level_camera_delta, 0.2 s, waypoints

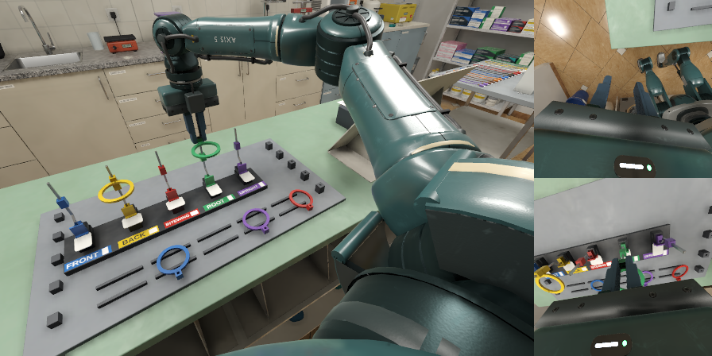R -164 284 492, 0 100 0, 84 0 55, 11. L -431 216 -35, 0 100 0, 97 0 23, 40. Base. Head -43 40. Camera 465, 0 64 77, 100 0 0

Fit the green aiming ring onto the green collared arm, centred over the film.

R500512499500500500489 L500500500 B500500500 E501500
